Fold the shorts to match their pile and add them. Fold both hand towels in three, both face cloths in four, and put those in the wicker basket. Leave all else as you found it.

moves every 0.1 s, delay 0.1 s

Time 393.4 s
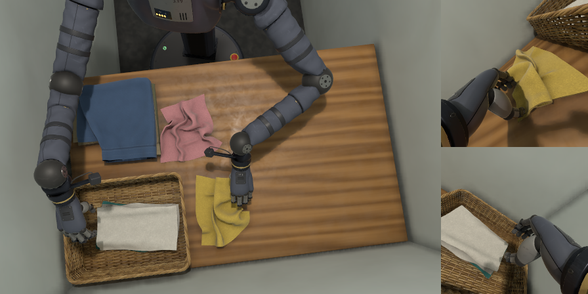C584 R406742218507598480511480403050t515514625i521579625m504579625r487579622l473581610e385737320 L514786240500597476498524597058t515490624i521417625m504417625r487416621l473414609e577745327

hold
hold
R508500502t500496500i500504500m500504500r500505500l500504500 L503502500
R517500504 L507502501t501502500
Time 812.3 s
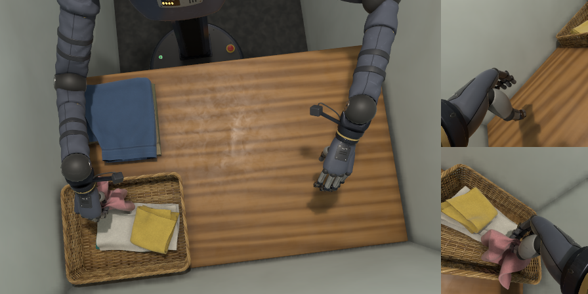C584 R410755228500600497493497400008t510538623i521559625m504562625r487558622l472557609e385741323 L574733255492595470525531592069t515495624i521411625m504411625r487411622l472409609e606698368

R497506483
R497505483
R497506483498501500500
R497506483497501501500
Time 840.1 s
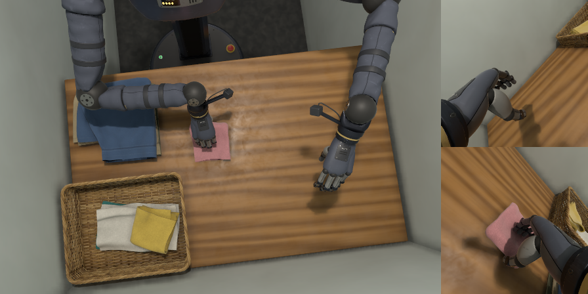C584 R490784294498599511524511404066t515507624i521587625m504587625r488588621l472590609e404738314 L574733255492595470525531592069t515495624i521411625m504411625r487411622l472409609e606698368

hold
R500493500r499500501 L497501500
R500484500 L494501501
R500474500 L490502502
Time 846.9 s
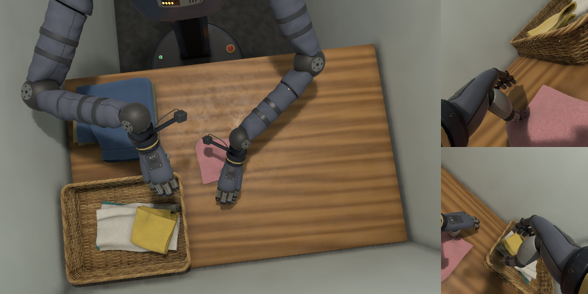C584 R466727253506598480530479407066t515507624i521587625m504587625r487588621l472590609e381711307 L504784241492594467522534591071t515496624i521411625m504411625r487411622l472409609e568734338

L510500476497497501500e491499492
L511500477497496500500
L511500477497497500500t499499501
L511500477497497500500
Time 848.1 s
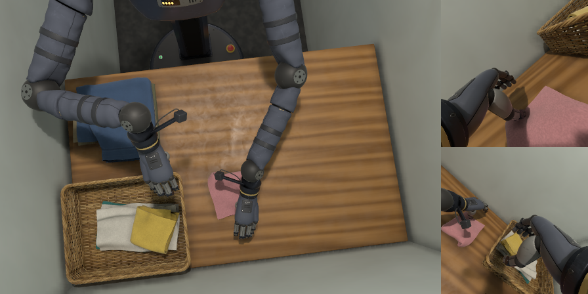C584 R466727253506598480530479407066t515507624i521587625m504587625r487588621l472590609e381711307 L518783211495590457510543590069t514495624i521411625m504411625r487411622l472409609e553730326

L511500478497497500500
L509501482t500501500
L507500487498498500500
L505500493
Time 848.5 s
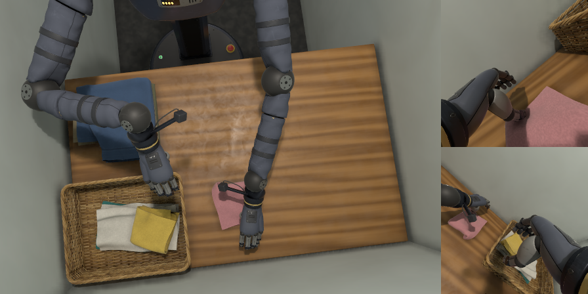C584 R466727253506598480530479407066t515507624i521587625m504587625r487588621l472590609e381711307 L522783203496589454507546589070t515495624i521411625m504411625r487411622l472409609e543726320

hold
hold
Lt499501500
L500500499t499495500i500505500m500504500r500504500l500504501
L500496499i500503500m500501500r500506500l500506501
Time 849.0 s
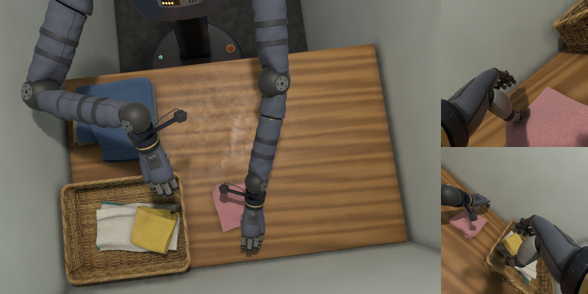C584 R466727253506598480530479407066t515507624i521587625m504587625r487588621l472590609e381711307 L522783202497588453506547588070t515496624i521411625m504411625r487411622l472409609e540725319

L500492500t500489500i500505500m500502500r500506500l500506500
L500488501500499500500t500498500i500501500
L499486503502497500500t501492500i500505500m500504500r500504500l499502498
L495489510504493500500t500503500i500500501m500503500r500498500l500496499e516502505
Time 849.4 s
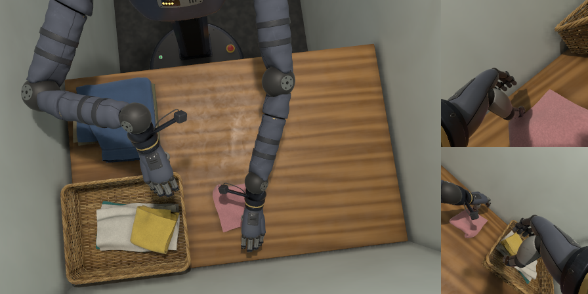C584 R466727253506598480530479407066t515507624i521587625m504587625r487588621l472590609e381711307 L523779202498589454505546589059t515488624i521416625m504413625r487417622l473417609e543725320

L492493518505490500500i500499500l500498500e516507508
L491496522505490500500i500498500e514510510
L491496523504490501500l500499500e511509509
L491498523505490501500
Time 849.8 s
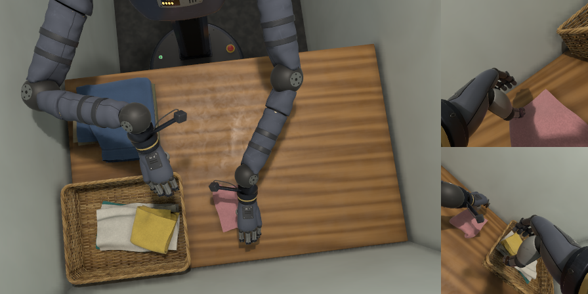C584 R466727253506598480530479407066t515507624i521587625m504587625r487588621l472590609e381711307 L520776210503592460492540591060t515490624i521416625m504416625r487415622l473415609e549727323

L491499522506490500500
L494502519506491500500
L496505514505492501500
L499509509504493501500
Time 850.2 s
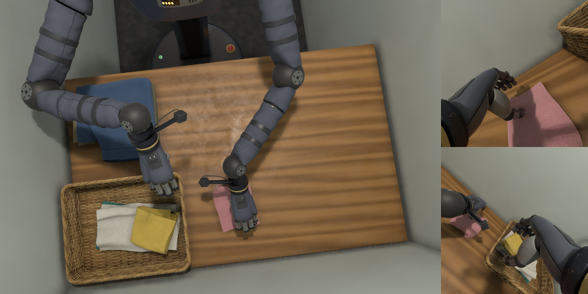C584 R466727253506598480530479407066t515507624i521587625m504587625r487588621l472590609e381711307 L517777219507594468479533592060t515491624i521416625m504416625r487415622l472413609e551730325

L499511506504494500500
L500512503503496500500
L499510500502499501500
L501508500
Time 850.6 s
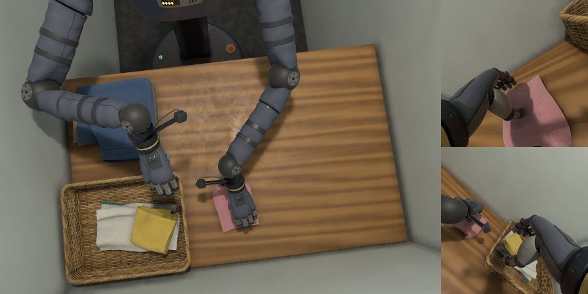C584 R466727253506598480530479407066t515507624i521587625m504587625r487588621l472590609e381711307 L517781221509596473471528592060t515491624i521416625m504416625r487415622l472413609e548732326

L500505500
L500504500
hold
hold
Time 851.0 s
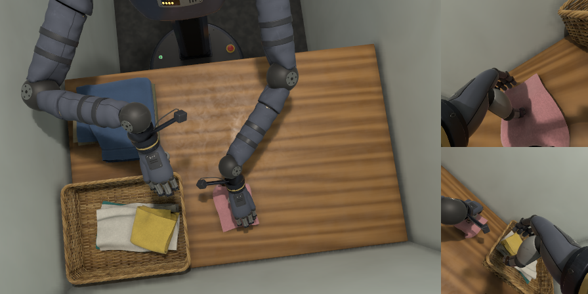C584 R466727253506598480530479407066t515507624i521587625m504587625r487588621l472590609e381711307 L516783221508596474472528592060t515491624i521416625m504416625r487415622l472413609e547732326

hold
L499501504501500500500
L498501510
L496502516501500500500t499502501
L494501520502500501500
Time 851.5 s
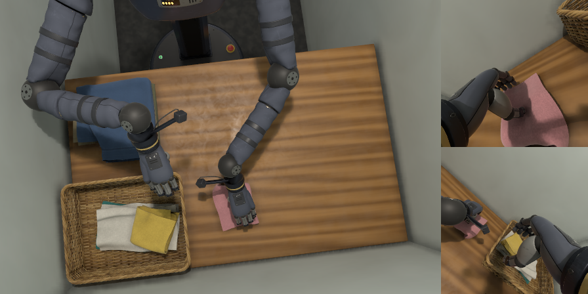C584 R466727253506598480530479407066t515507624i521587625m504587625r487588621l472590609e381711307 L516783223508596475472527592058t515489624i521416625m504416625r487415622l472413609e548733326

L493501522503500501500
L493502523503500501500t500504500e511505507
L494502522503500501500
L494502521504500501500
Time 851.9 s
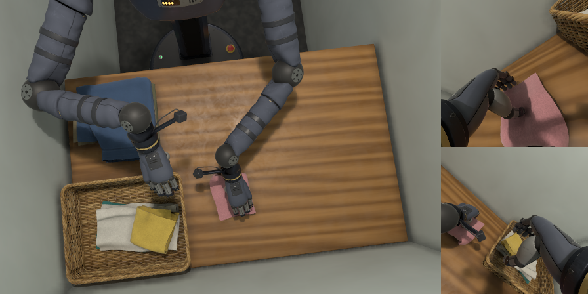C584 R466727253506598480530479407066t515507624i521587625m504587625r487588621l472590609e381711307 L513783232507597478471523593058t514489625i521416625m504416625r487415622l472413609e553736330

L495503517506500502500t501504500
L496504512509500502500
L498504505511500503500t501503499
L499504500511500504500t500503499
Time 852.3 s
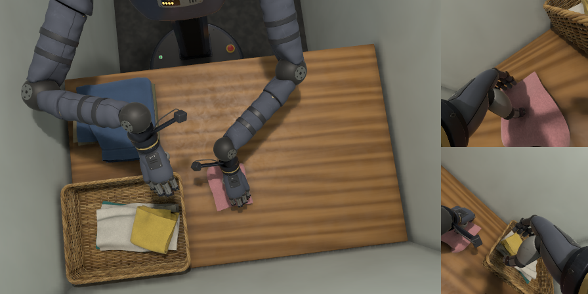C584 R466727253506598480530479407066t515507624i521587625m504587625r487588621l472590609e381711307 L511784239504599486471514594060t515490625i521416625m504416625r487415622l472413609e555737331

L500504498511500504500
L501504498511500503500
L501504498509500502500
L501503498506500502500
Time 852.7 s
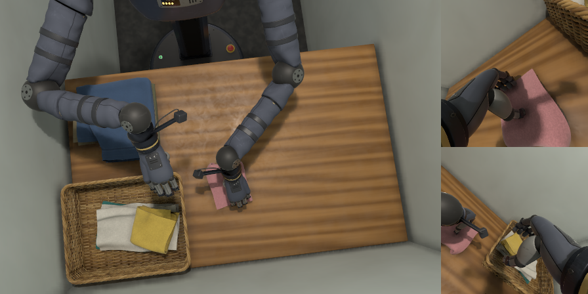C584 R466727253506598480530479407066t515507624i521587625m504587625r487588621l472590609e381711307 L511786240499600503470497595061t515492624i521416625m504416625r487415622l472413609e551734328

hold
Lm500499500
L500501501500500500500t500500501
hold
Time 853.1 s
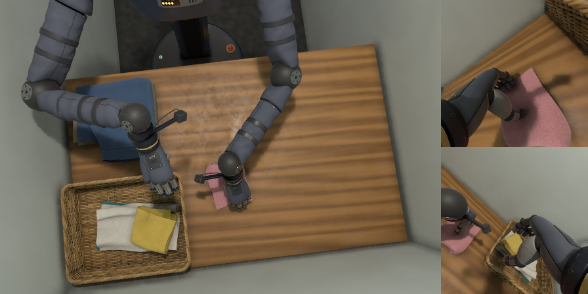C584 R466727253506598480530479407066t515507624i521587625m504587625r487588621l472590609e381711307 L511786239497600509470490595061t515492624i521416625m504416625r487415622l472413609e550733326

L500502500
Lt501500500
L500502500499500499500t500497500i500502500m500502500r500503500l500502500
L500502501t500495500i500503500m500501500r500506500l500506500
L499502502t501488499i500507500m500503500r500507500l500506500
L500502503500500500500t501482498i500510499m500505499l500505500
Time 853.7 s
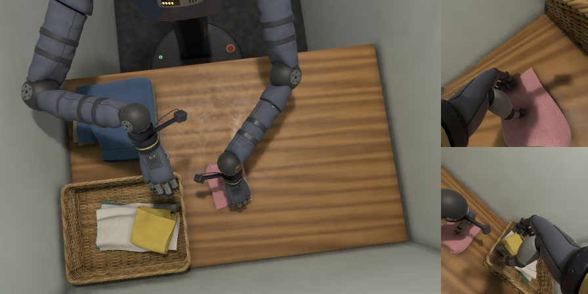C584 R466727253506598480530479407066t515507624i521587625m504587625r487588621l472590609e381711307 L511786239498600509470491595059t515491625i521417625m504417625r487417622l473416609e550733327

L500502503501500501500t501482498i500510499m500506500r500504500l500504500
L500501503t501485498i500509499m500507500r500506500l500506500
L499501503501500500500t501488498i500508499m500507500r500508500l500507500
Lt501490498i500508499m500508499r500508500l500507500
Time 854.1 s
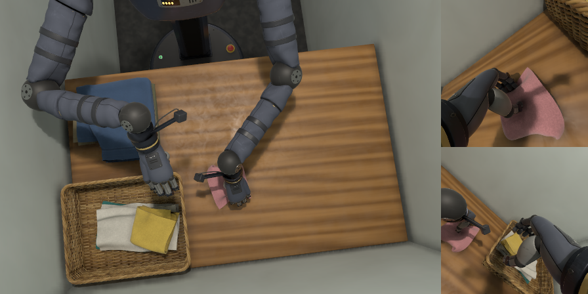C584 R466727253506598480530479407066t515507624i521587625m504587625r487588621l472590609e381711307 L510786241497599510471490595035t516475623i521427625m504423625r487423622l472422609e550733327

L499501502t500491498i500507499m500507499r500507500l500506500
L499501503t500492498i500507499m500506499r500506500l500505500
L499501504498500500500m500505500r500505500l500504500
L500500503497500499500t501492499i500507499m500504500l500504500
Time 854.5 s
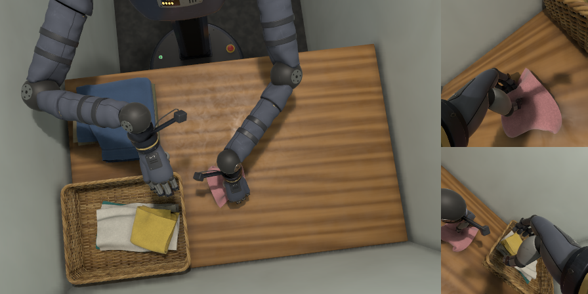C584 R466727253506598480530479407066t515507624i521587625m504587625r487588621l472590609e381711307 L510786242497599510471489595022t516469622i521433624m504431624r487432622l472430609e551734327

L500500503497500499500m500504500r500503500
L499500504497500499500t501492498i499507499m500504499r500503500l500503500
L499500504496500499500t501491497i499508498m500505499r501504500l500503500
L499500504495500498500i499509498r501504499e507501504
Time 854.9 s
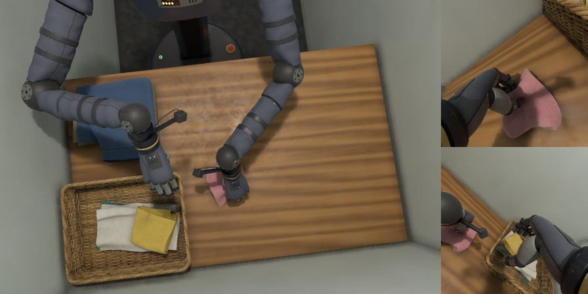C584 R466727253506598480530479407066t515507624i521587625m504587625r487588621l472590609e381711307 L510786243498600506471493595019t516467622i521434625m504433625r487435622l472434609e552735329

L499500504495500498500t501491498m501505499
L499500504r500503499l500501500
L499501504i500509498l500501500
Lt501490498i500510498m500505499r500503500l500502500
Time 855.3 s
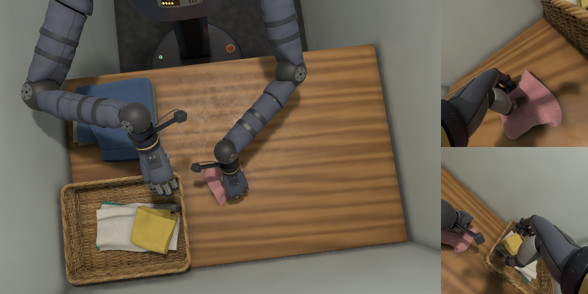C584 R466727253506598480530479407066t515507624i521587625m504587625r487588621l472590609e381711307 L509786244500600501471499596017t516466622i521435625m504435625r488437622l472437609e554735330

Lt501490497r500503500
Lt501489497r500504500l500502500
Li500511497m500506498
Lt501488497r500504499l500502500
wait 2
Li499511497
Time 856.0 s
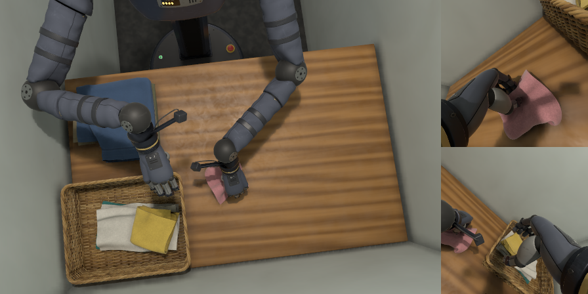C584 R466727253506598480530479407066t515507624i521587625m504587625r487588621l472590609e381711307 L509786245500600501471499596015t515466623i521436626m504437625r487440622l472441609e555736330

hold
Lm500506498r500503499
Lt501487496l500501500
hold
Li500512497
hold
Lr501503500
hold
Lr500504499
Lm501506498
L500497501l501501500
L500492501499501500500
L501486501t501486495i499512496
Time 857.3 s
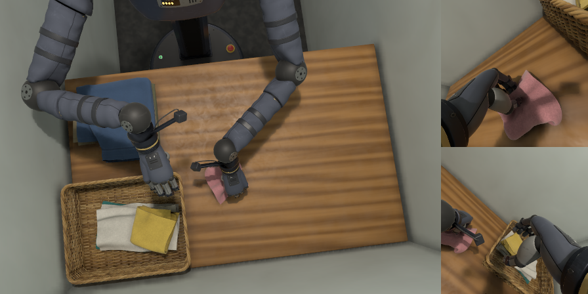C584 R466727253506598480530479407066t515507624i521587625m504587625r487588621l472590609e381711307 L509785245500600501471499596014t516466623i521437626m504438625r487442622l472442609e555736330

L502480501500501500500
L502477502500502500500
L502475503499502500500
L505473505499503499500
